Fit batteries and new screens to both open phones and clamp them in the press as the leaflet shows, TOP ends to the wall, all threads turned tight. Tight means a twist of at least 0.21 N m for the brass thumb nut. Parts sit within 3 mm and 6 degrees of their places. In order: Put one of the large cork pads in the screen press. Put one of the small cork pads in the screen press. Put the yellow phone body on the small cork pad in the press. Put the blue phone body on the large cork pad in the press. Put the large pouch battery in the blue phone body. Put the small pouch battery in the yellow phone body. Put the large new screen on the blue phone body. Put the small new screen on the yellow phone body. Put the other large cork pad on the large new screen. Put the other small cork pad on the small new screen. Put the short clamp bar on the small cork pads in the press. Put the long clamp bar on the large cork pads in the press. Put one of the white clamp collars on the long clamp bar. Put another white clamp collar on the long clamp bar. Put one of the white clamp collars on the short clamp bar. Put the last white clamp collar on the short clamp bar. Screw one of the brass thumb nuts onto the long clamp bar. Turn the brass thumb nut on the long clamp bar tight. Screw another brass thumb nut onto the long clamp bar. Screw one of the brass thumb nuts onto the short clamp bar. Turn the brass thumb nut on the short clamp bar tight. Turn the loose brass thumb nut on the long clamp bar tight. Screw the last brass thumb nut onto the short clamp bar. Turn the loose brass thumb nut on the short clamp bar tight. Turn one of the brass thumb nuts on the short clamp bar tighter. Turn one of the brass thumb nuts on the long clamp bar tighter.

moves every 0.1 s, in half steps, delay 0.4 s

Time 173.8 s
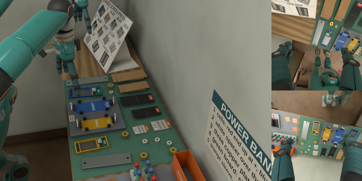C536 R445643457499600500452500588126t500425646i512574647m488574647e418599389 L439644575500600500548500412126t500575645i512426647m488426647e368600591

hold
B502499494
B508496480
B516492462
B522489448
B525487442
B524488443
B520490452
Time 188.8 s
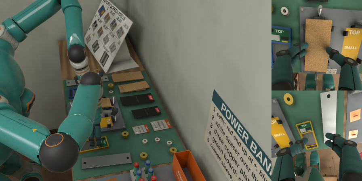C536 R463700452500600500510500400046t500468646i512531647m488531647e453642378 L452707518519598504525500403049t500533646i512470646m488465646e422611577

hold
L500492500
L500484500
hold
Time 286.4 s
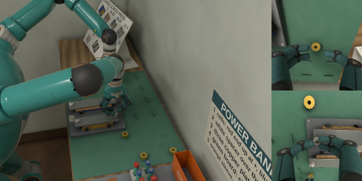C536 R478707494499600501406499467010t500485629i512512631m488512631e464620425 L469710560500600500475500597033t500526629i512476630m488475630e413615592

R500506500 L499510498
R500514500 L497522497
R500514500 L497530499
R500508500t500504498i500497499m500496498 L500532500
R500504500t500501499i500499499m500499499 L500528500
Rt500499500i500501500m500501500 L500518500t500495500i500504500m500504500
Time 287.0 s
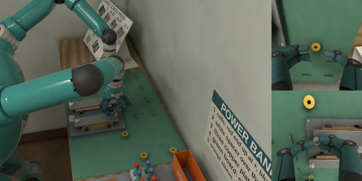C536 R478709494499600501406499467010t500485629i512512631m488512631e465621426 L469712560500600500475500597033t500526629i512476630m488475630e414616592

Rt500498500i500502500m500502500 L500508500t500494500i500505500m500505500
R500494500t500496500i500504500m500504500 L500504500
R500482500t500497500i500505500m500505500 Li500505500m500505500
R501472497500496500500 Lt500498500i500505500m500505500
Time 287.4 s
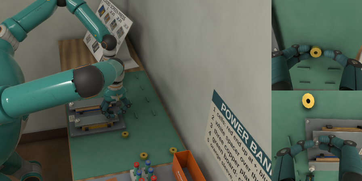C536 R478710494499600501406499467010t500485629i512512631m488512631e465622426 L469718560500600500475500597033t500525629i512476630m488476630e416619591

R503474492500474500500i500502500m500502500 Lt500503500i500505500m500499500
R505482487500448500500t500497500i500503500m500503500 Li500505500
R509492481500424500500t500493501i500508500m500507500e502506479 L500502500t500500499i500499500m500501500
R512498474499410498500t500493500i500507500e502508479 Lt500496499i500501499m500504499
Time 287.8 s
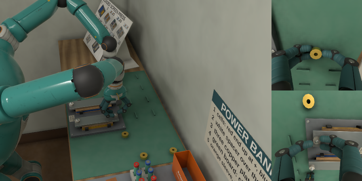C536 R478708494499600501406499467017t500482629i512516631m488516631e464620425 L469719560500600500475500597022t500520629i512481630m488481631e416619591

R512500474499402498500e501510473 L500498500
R512502474500402500500 L500494500
R512500474500402500500 L500484500m500503499
R512500474501402497500 L501472497t500497499i500502499
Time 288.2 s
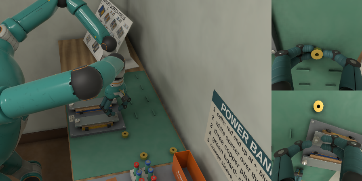C536 R479704491498600500430499429026t500478630i512521631m488521631e464621420 L469719560500600500475500597022t500522629i512484631m488481631e416619591

R512500473501400497500e499510474 L504454485m500504499
R512502473500400500500e498508477 L509442467500504500500t500496498i500503499
R512506473500402500500e499514474 L516444440500506500500
R512508474502402499500e498514472 L523456417500508500500t500496498m500505498
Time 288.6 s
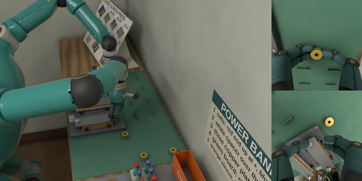C536 R482705485499600499496499400033t500474629i512524631m488524631e465625414 L469717560500600500475500597020t500520629i512484630m488482630e414617592

R512510474502404499500 L526474404500510500500t500495498i500503499
R513512476499406498500 L527488402500510500500
R510518478499414498500 L523498412500508500500
R509520481500430500500 L519500427500506500500
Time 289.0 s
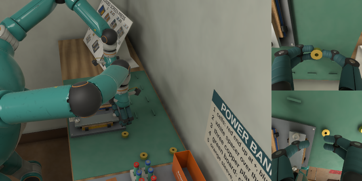C536 R485705479499600500566500425033t500474629i512524631m488524631e465628409 L471705550500600500478500598019t500520629i512485630m488482631e417612585

R506522489500454500500 L513504452500504500500
R504522494500476500500 L508506474
R500514500 L504504489
hold
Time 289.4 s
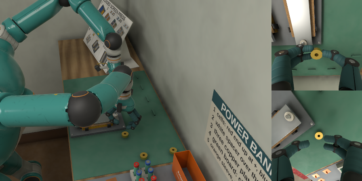C536 R487708474500600500599500483033t500474629i512524631m488524631e465632404 L477703530500600500485500599018t500519629i512485630m488482631e426613571

hold
hold
L490500498499480498500
L483502497499460498500
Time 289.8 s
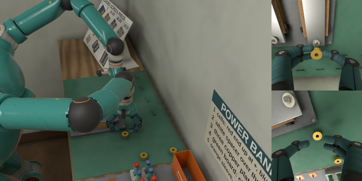C536 R488712473500600500600500499033t500474629i512524631m488524631e465634404 L478703524500600500486500599018t500519629i512485630m488482631e428614569

L483502497500458500500e493480490
Re498490501 L486504498500466500500
L492506497500480500500
L497506499
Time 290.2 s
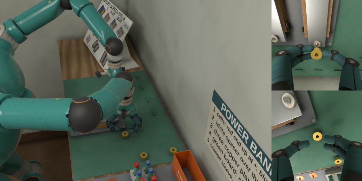C536 R488712473500600500600500499033t500474629i512524631m488524631e465634404 L477704524501600500472500596018t500519629i512485630m488482631e427612569

L500508500
L500508500
L500508500
L501508502
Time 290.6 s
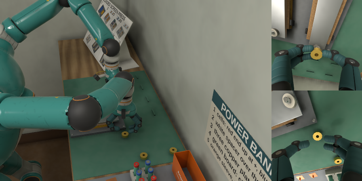C536 R488712473500600500600500499033t500474629i512524631m488524631e465633404 L475705524501600500456500590018t500519629i512485630m488482631e426610567

L501506502
hold
hold
L500500500501550502500
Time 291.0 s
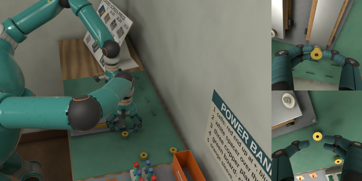C536 R488712473500600500600500499033t500474629i512524631m488524631e465633404 L475707523501600500456500590018t500519629i512485630m488482631e427611567

L500500500501600502500
L500500500498616501500
L500500500498618501500
L499500498500618500500
L499500498499618498500e502520514
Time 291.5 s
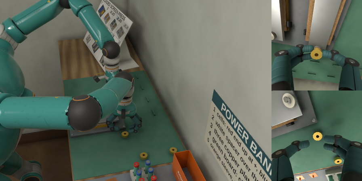C536 R488712473500600500600500499033t500474629i512524631m488524631e465633404 L475707524500600500481500598018t500519629i512485630m488482631e427613569

L499500498499618498500
L499500498500618500500
L498500496500618500500e505520506
L498500496500618500500
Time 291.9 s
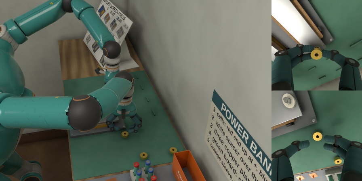C536 R488712473500600500600500499033t500474629i512524631m488524631e465633404 L475707524500600500564500577018t500520629i512485630m488483631e428619574

L497500497500618500500
L497500497500618500500e502516508
L497502497500618500500
L497500497498618501500
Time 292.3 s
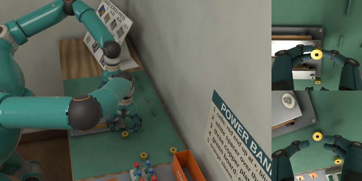C536 R488712473500600500600500499033t500474629i512524631m488524631e465633404 L475707524500600500600500497018t500520629i512485630m488483630e428623576

L495500498498618501500e501512506
L495502498499618498500
L495500498499618498500
L495500498500618500500
